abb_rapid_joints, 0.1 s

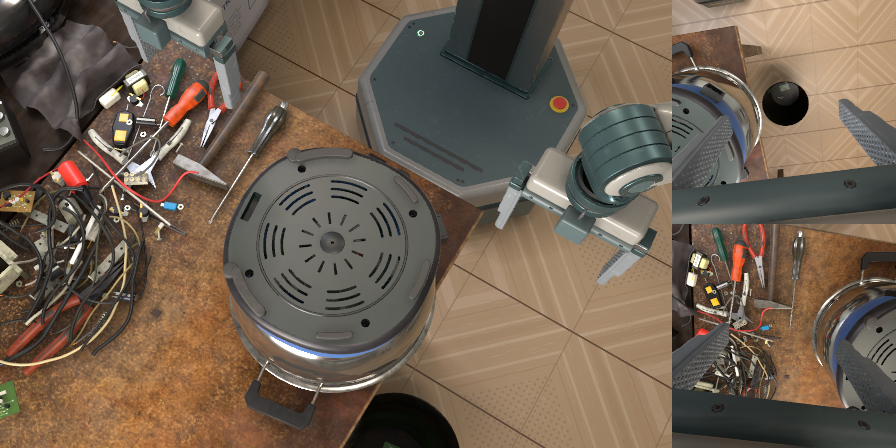R joints 98 33 -85 81 -85 101 -131, 689 -219 339, 0 0 -100, 0 100 0, 128. L joints 106 45 -95 89 -79 97 -136, 653 310 346, 0 0 -100, 0 100 0, 128. Torso joints 711. Camera 1084 257 1270, -31 -19 -93, -53 85 0
T_ROB_R: MoveAbsJ [98.5,33.2,-84.7,81.3,-84.6,100.8,-131.0], vmax, fine, tool0;
T_ROB_R: g_MoveTo 128.0;
T_ROB_L: MoveAbsJ [105.7,44.9,-94.5,88.7,-79.2,96.7,-135.9], vmax, fine, tool0;
T_ROB_L: g_MoveTo 128.0;
Set_torso [710.8];

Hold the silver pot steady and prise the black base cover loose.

T_ROB_R: MoveAbsJ [98.5,33.1,-84.7,81.1,-84.6,100.8,-131.1], vmax, fine, tool0;
T_ROB_R: g_MoveTo 88.0;
T_ROB_L: MoveAbsJ [105.7,44.8,-94.5,88.6,-79.1,96.7,-136.0], vmax, fine, tool0;
T_ROB_L: g_MoveTo 88.0;
